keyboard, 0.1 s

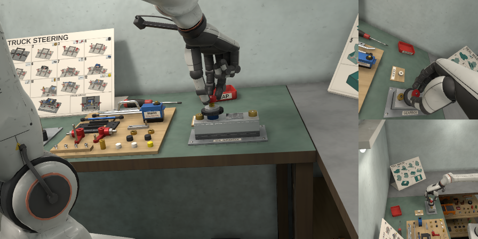R 46 281 945, 2 100 1, 53 -2 85, 21, tips 22 46 177, 33 88 178, 9 88 179, -14 57 94, -30 56 85. Base. Camera 400, -4 34 94, 99 11 0

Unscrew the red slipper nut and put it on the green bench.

> q1 x7 thumb 0 1 0 index 0 -1 0
